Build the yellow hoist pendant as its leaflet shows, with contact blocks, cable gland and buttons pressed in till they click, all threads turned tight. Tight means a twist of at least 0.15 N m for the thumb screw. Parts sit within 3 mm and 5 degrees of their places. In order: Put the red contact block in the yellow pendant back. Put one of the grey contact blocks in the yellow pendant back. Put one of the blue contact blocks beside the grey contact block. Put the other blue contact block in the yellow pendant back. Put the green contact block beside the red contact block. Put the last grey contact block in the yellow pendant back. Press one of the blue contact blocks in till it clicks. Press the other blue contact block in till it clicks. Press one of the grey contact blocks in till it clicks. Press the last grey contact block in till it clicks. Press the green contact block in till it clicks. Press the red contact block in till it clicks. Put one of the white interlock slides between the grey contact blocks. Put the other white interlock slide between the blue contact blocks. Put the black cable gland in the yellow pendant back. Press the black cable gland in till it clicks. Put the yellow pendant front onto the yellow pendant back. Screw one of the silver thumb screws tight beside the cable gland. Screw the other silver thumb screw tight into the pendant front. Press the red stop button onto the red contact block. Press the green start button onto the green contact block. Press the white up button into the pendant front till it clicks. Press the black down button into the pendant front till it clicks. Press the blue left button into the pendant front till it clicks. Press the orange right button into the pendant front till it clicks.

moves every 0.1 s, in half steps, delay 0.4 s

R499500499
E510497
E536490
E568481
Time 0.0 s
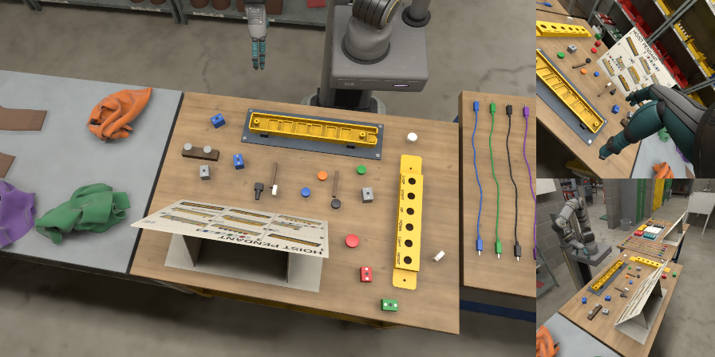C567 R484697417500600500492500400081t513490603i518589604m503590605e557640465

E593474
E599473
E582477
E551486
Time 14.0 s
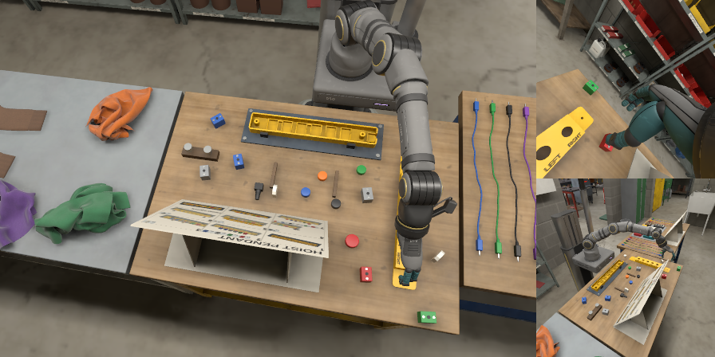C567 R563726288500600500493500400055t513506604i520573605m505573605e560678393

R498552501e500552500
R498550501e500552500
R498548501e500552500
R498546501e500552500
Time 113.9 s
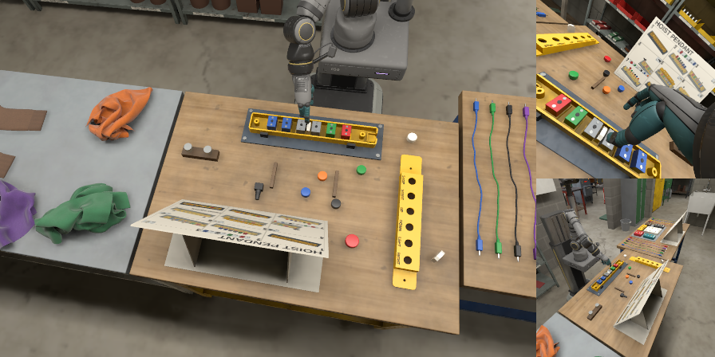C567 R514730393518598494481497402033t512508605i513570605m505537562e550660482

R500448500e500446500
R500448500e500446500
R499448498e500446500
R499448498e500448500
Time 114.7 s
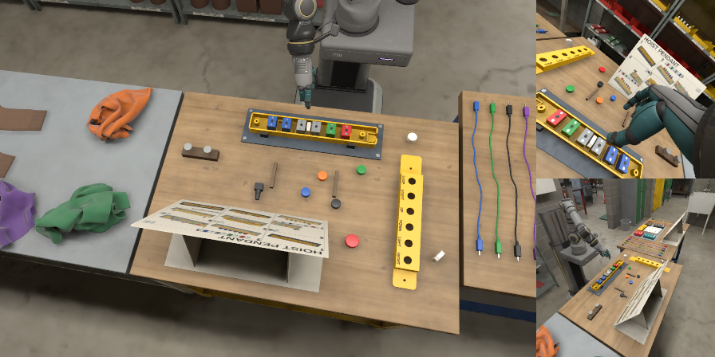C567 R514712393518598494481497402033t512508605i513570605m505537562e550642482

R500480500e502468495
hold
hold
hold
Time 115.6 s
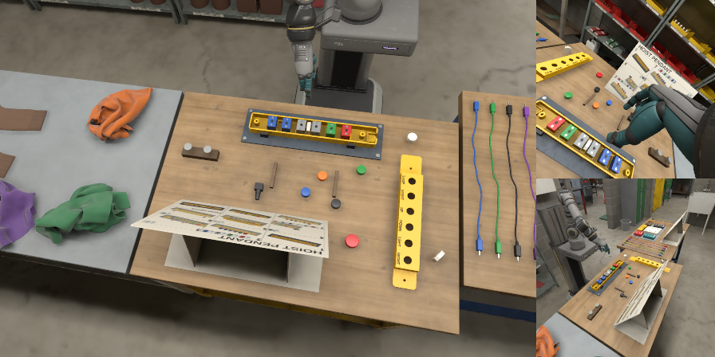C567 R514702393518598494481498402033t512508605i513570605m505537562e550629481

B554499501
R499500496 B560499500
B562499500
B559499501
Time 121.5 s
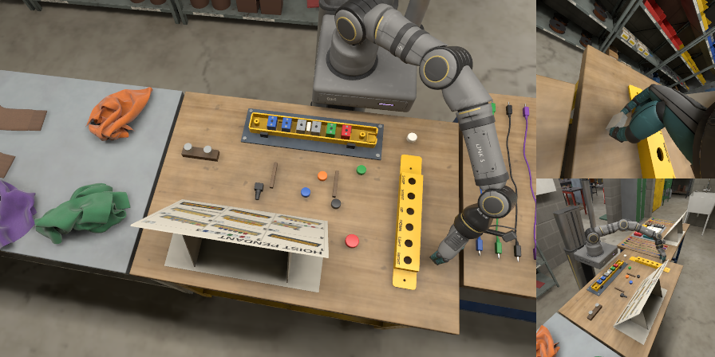C567 R595756298500600500426500433016t513517604i513555605m505537561e587682388

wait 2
R498498501m500500498
R496498501
hold
Rm500501498
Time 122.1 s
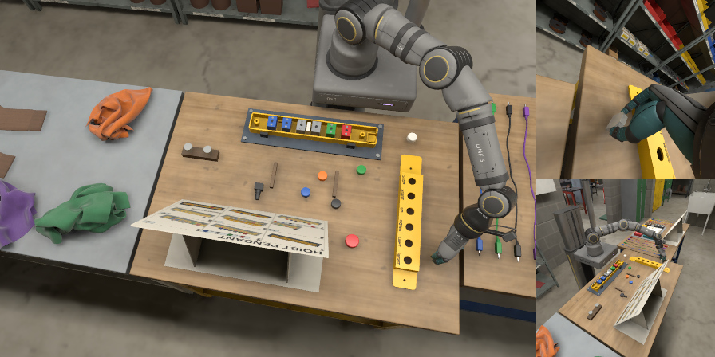C567 R595756298500600500426500433016t513517604i513555605m506537556e587682388

hold
hold
R489468506498498501500
R475440515498496501500
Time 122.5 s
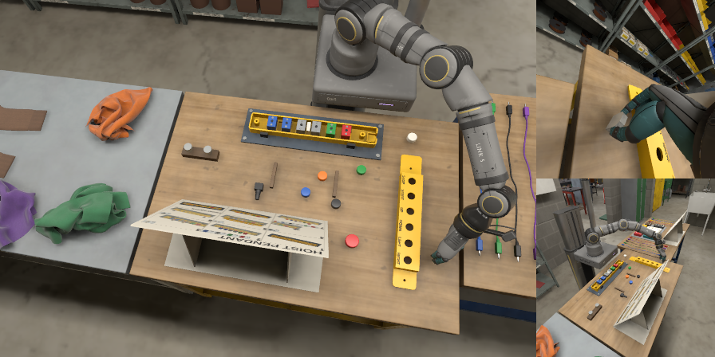C567 R594756299500600500426500433016t513517604i512555605m506537554e587682388

R440426535500488500500
R405436555500480500500
R379454573500474500500
R369464582502472499500
R373454581503474501500
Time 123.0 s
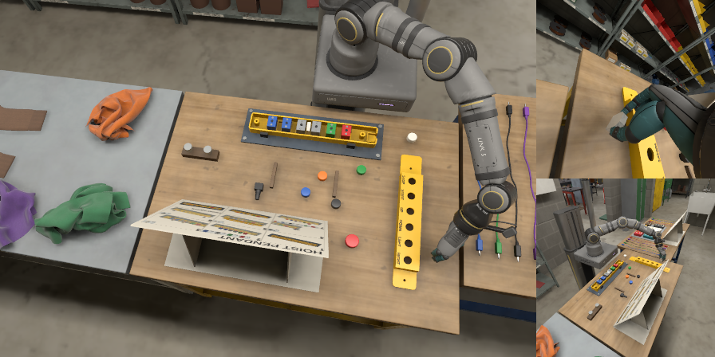C567 R592750300500600499427499431016t513517604i512555605m506538553e587678389

R380434576503474501500
R390410569503476501500
R397396564502478499500
R402386560502480499500
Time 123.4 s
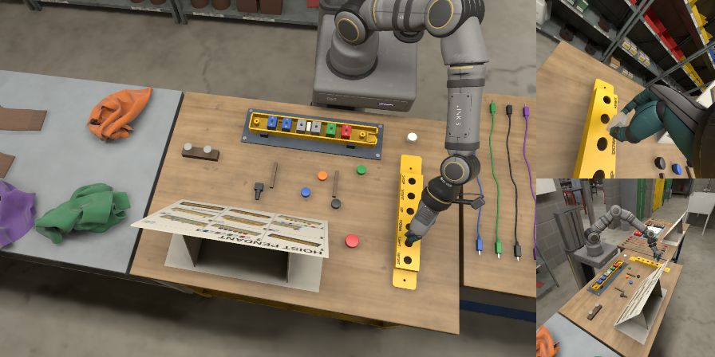C567 R573742311500600499438499421016t513518604i512555605m506538553e583656399

R405384557503482501500
R403384558503482501500
R400388559503480501500
R391400564503478501500
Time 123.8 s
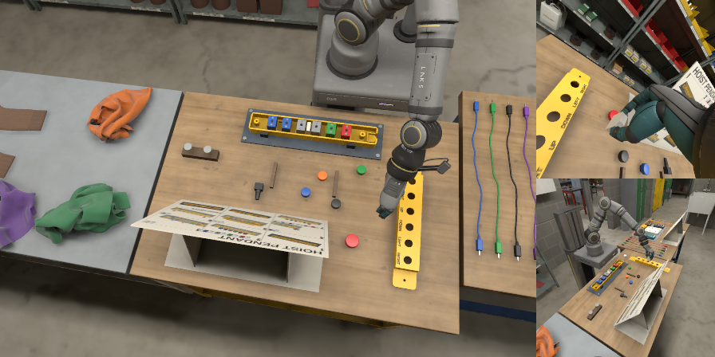C567 R555726323500600499450499413016t513518604i512555605m506538553e569639411

R382416569503476501500
R371446575503474501500
R366472579502472499500e392534598
R372492577502474499500e399544589
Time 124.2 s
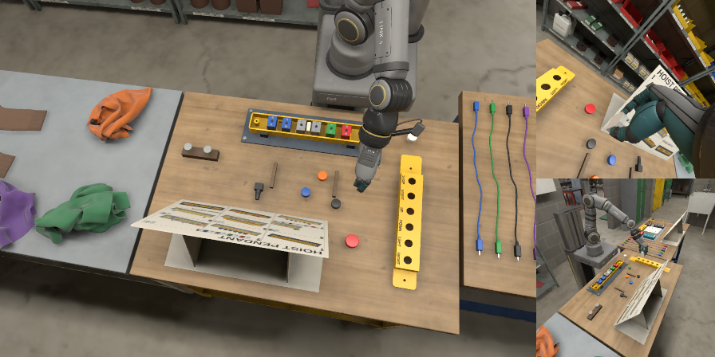C567 R539707333500600499461499408016t513518604i512555605m506538553e548629428

R388498567500476500500e414550576
R424502545501484502500e445536548
hold
hold
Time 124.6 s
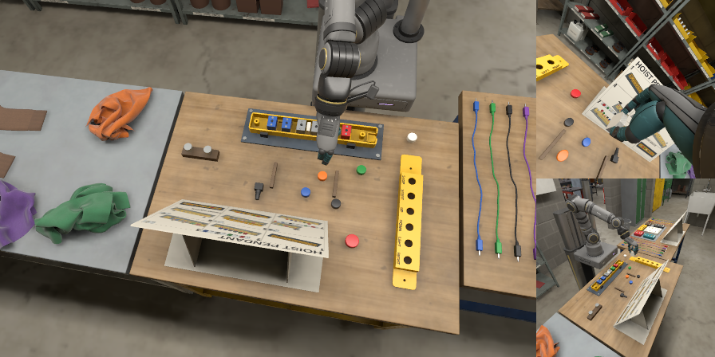C567 R518698345500600499476499403016t513518604i512555605m506538553e529631445

hold
hold
B497498500
Rt500513498i502487496 B487493500
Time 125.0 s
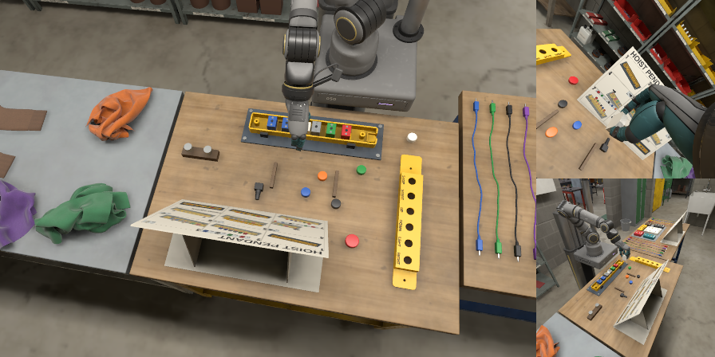C567 R506699353500600499485499401016t513518604i512555605m506538553e517638456

B474487500
B461481500
B453476499
B448474499
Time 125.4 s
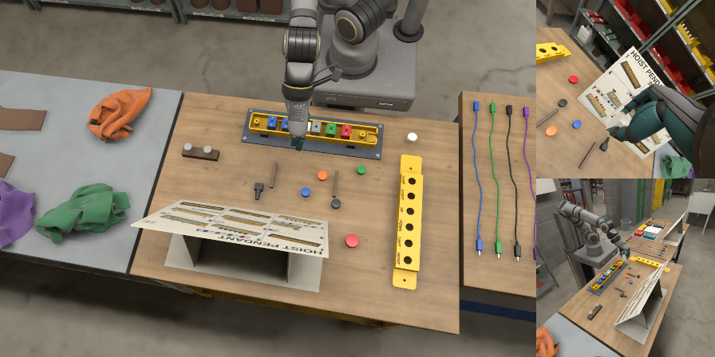C567 R506699353500600500485500401016t513518604i512555605m506538553e517638456

B448474499
B452475500
R499500498 B460479500
B471486500
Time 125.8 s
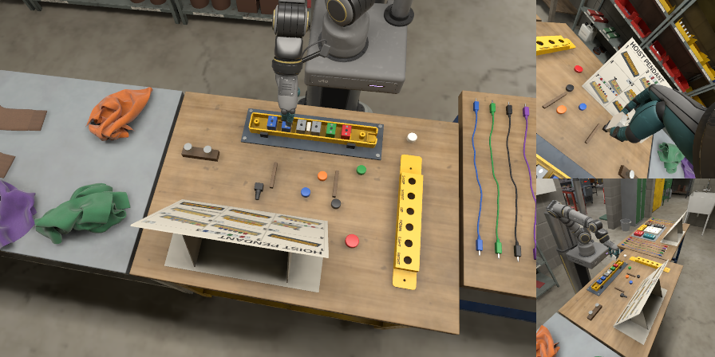C567 R500699372500600500484500401016t512517605i513555605m506538553e512638472

B485493500
hold
hold
hold
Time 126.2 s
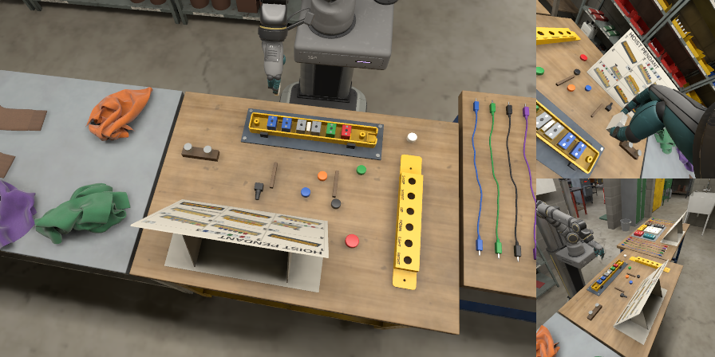C567 R492698393500600499484499401016t512517605i513555605m506538553e505638493

hold
hold
hold
R499502498
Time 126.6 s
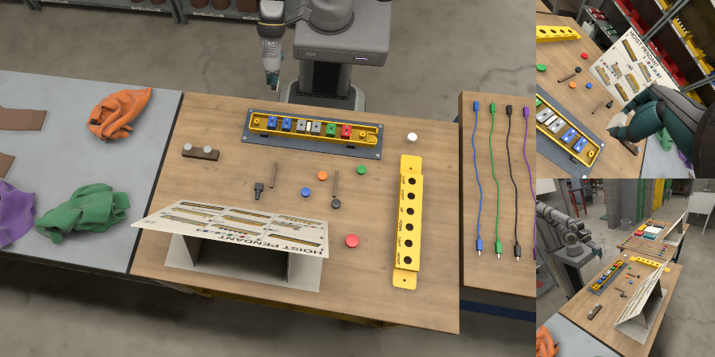C567 R492699394500600500484500401016t512517605i513555605m506538553e504638497

R499508498e500508500
R499520498e500520500
R499534498e500536500
R499548498e500546500
R500562500e501550497
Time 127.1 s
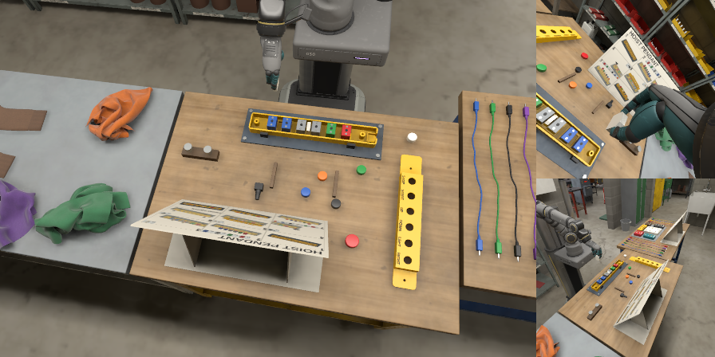C567 R492699395500600500484500401016t512517605i513555605m506538553e504638497

R500562500e502552499
R499560498e502552499
R499554498e500554500
R499554498e500554500
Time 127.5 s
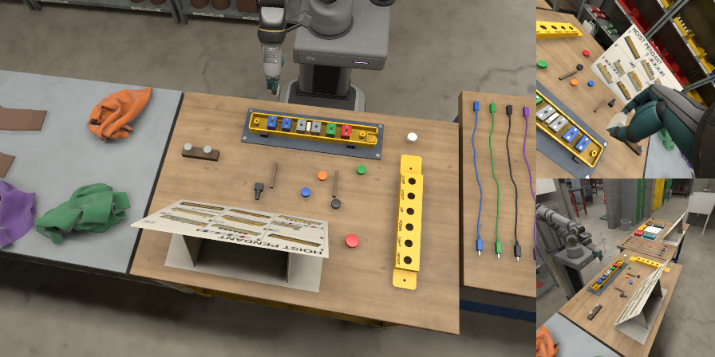C567 R492705394500600500484500401016t512517605i513555605m506538553e504643497

R499554498e500554500
R499554498e500554500
R500552500e500554500
R500550500e501554502
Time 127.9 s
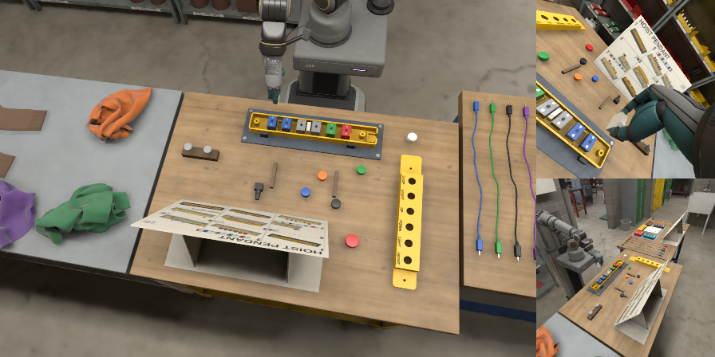C567 R492715395500600500484500401016t512517605i513555605m506538553e504652497

R500552500e500554500
R499552498e500554500
R499552498e500554500
R499552498e500554500
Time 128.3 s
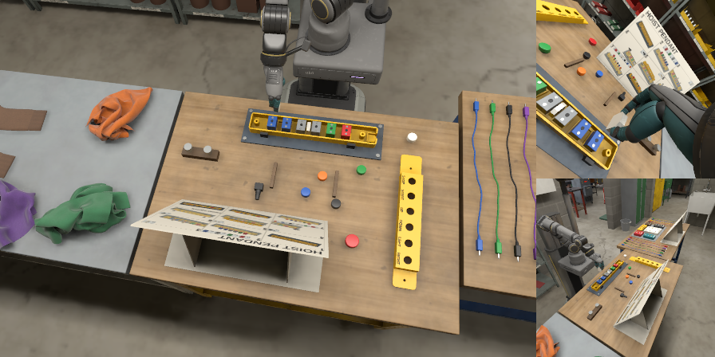C567 R492724395500600500484500401016t512517605i513555605m506538553e504661497

R499548498e499554503
R499538498e499552503
R499524498e499536503
hold
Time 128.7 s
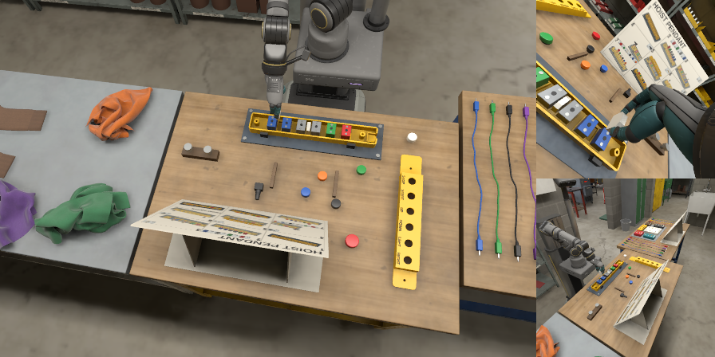C567 R492733395500600500484500401016t512517605i513555605m506538553e504670497

hold
hold
R503500503513500513500
R506500506523500524500
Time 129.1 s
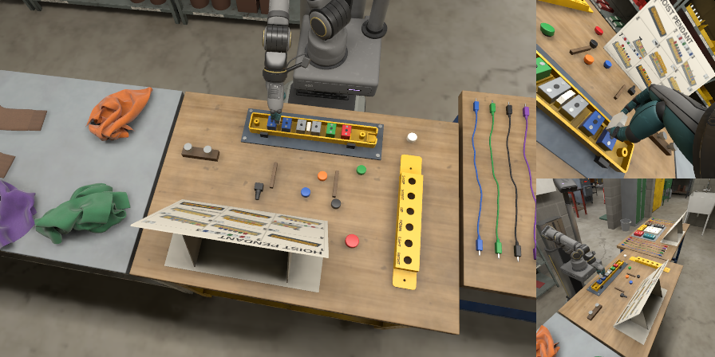C567 R492739394500600500484499401016t512517605i513555605m506538553e504678497

R508514506523500524500
R505528503514500516500
R500528500
hold
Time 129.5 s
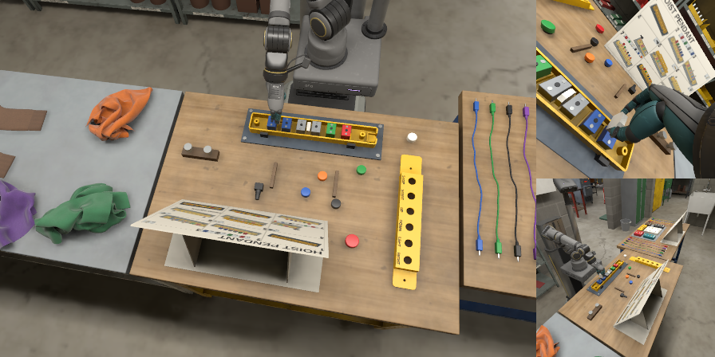C567 R492739395496600503484502401016t512517605i513555605m506538553e504679497

hold
hold
R500500500
hold
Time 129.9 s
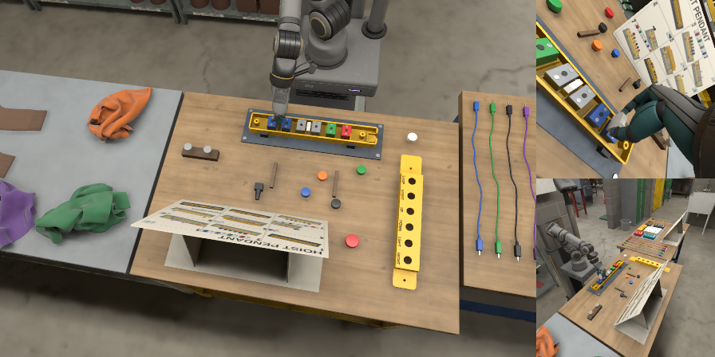C567 R493743396487599511484509402016t512517605i513555605m506538553e510675492

Rt502513497i502488496
hold
hold
hold
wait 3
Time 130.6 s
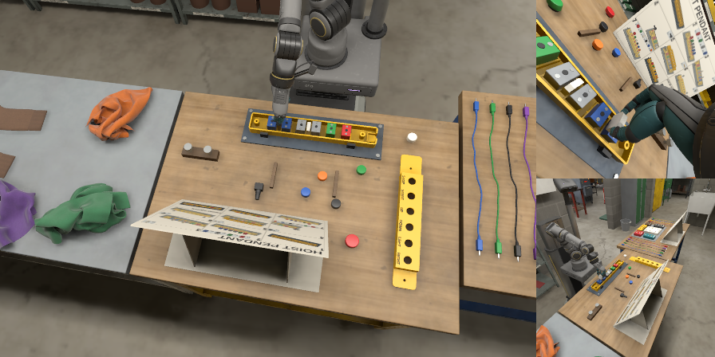C567 R493743396487599511484509402016t512518605i513555605m506538553e510675492

R501502497
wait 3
R499512498
R499524498
R499532498501500497500
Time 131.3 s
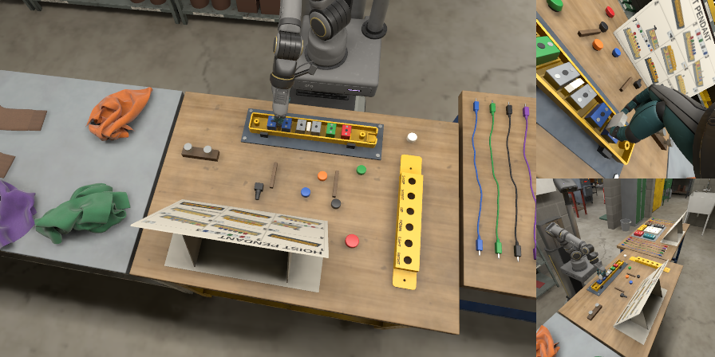C567 R493744396487599511484509402016t513518604i513555605m506538553e510675492

R500532500
R502526499
R502518499
R501512497
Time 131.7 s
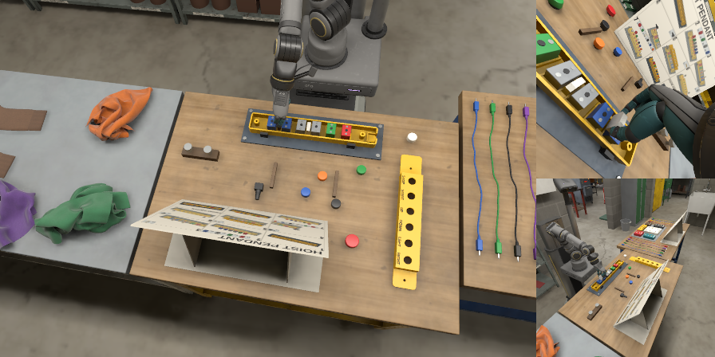C567 R493746396487599511484509402016t513518604i513555605m506538553e511674491

R501508497498500501500
R497508499494500496500
R496510501490502489500
R493512504485502482500
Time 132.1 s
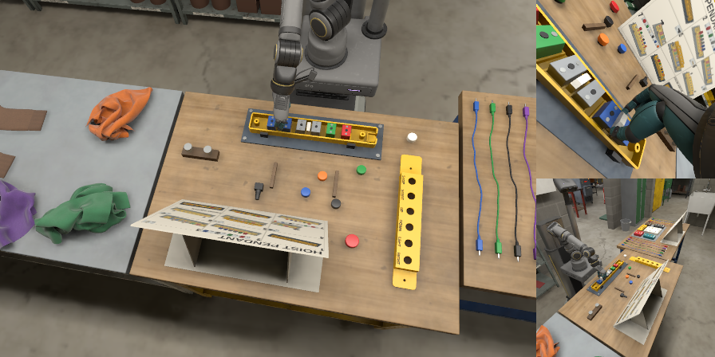C567 R493750396488599511484509402016t513517604i513555605m506538553e511674489

R491514505483500480500t501514497i502490498
R493514504487500486500
hold
hold
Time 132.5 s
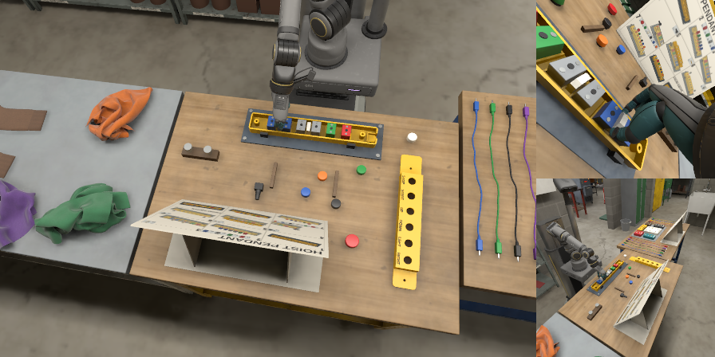C567 R493751396491599508484506402017t512516604i513553604m506538553e511674490

hold
R502488499e492506509
R502470499
R499454498
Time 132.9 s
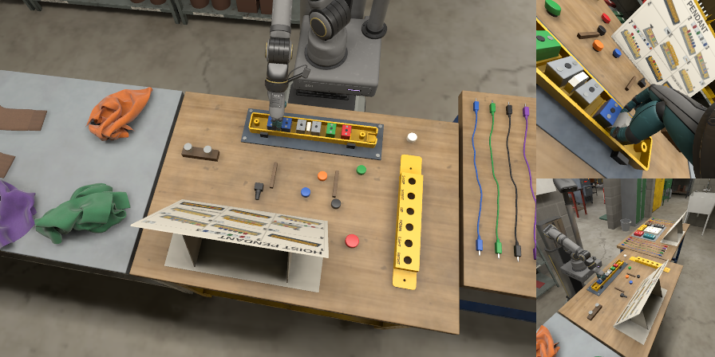C567 R492752396499600500484500401016t512517604i513555605m506538553e506677494

R497450499
R499464498
hold
R500494500
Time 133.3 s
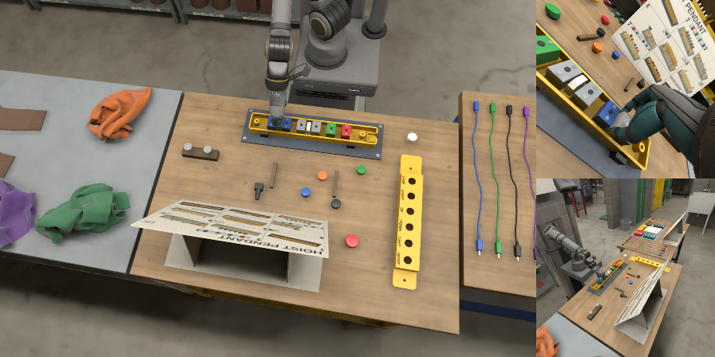C567 R493749396499600500484500401016t512518604i513555606m506538553e505678495

R500498500
hold
hold
Rt503513497i501488496
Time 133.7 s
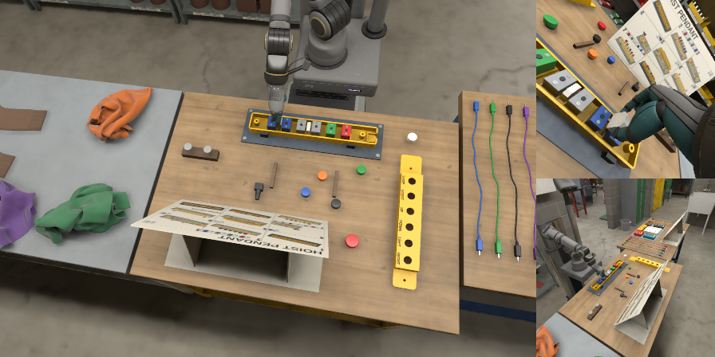C567 R493744396499600500484500401016t512518604i513555606m506538553e505678497

hold
hold
R499494498
R499490498502500506500
R504494494512502536500
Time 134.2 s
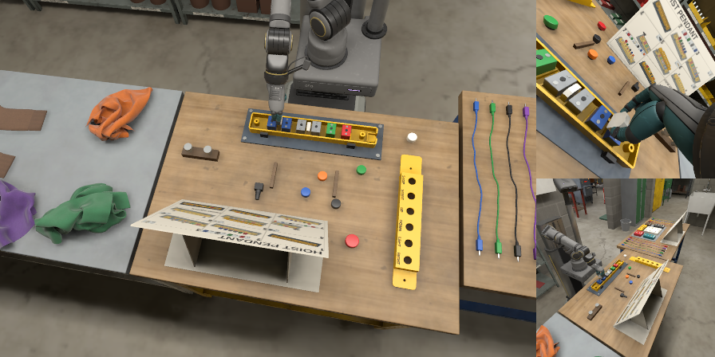C567 R493743396499600500484500401016t512518604i513555606m506538553e505678498

R512504492524502564500
R512516492522502560500t500513498
R508520493
R501514497
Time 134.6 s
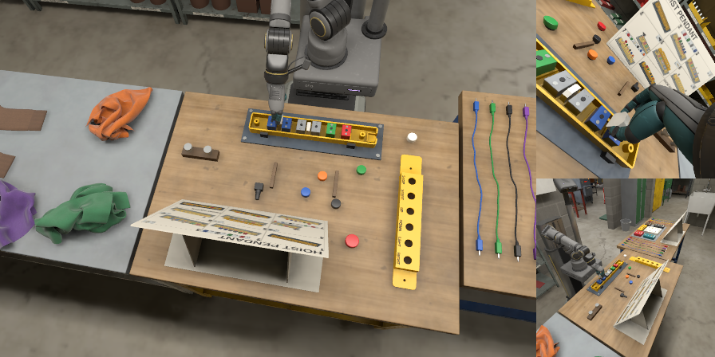C567 R493743396499600501484500401016t514518604i513555605m506538553e505678498

hold
hold
hold
hold
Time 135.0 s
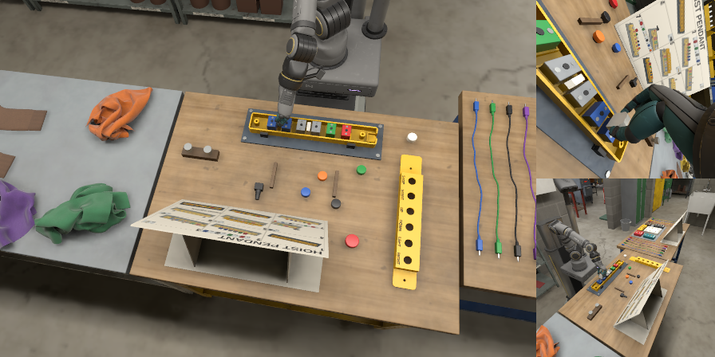C567 R493744395469594511482506402016t514518604i513555605m506538553e518672490

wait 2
R497512499506494500500
R498520501510490499500
R498520501510490499500
R500512500
R499514498
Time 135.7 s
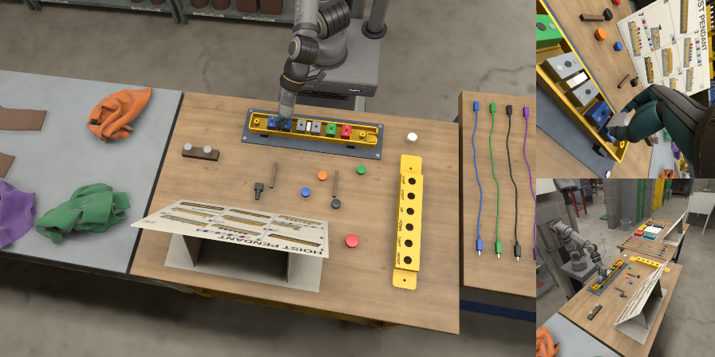C567 R493745395468594512482506402016t513518605i513555605m506538553e519672489

R499520498
R500522500t499513497
R502518499
R502512499
